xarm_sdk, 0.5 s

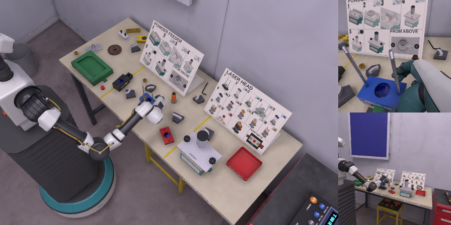R 532 -326 110, -1 68 -73, 100 1 -1, 68, tips 15 5 125, 24 88 126, 6 88 125, -10 42 65, -22 40 58. Base. Camera -75 -1106 1503, 38 40 -84, 72 -69 0
arm.set_servo_cartesian([531.6, -326.0, 110.5, -179.5, -43.1, 90.4])
arm.set_gripper_position(603)
arm.move_thumb(14.7, 5.2, 124.5)
arm.move_index(23.7, 88.3, 125.7)
arm.move_middle(6.0, 88.3, 125.4)
arm.move_ring(-10.1, 41.5, 64.8)
arm.move_little(-22.0, 39.7, 58.4)
base.move(0.0, 0.0, 0.0)

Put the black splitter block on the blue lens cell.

arm.set_servo_cartesian([531.1, -351.0, 207.0, -179.5, -43.1, 90.4])
arm.set_gripper_position(600)
arm.move_thumb(14.7, 5.4, 124.6)
arm.move_index(23.7, 88.1, 125.7)
arm.move_middle(6.0, 88.1, 125.4)
arm.move_ring(-10.1, 40.8, 65.2)
arm.move_little(-21.4, 38.6, 59.9)
base.move(0.0, 0.1, 0.0)
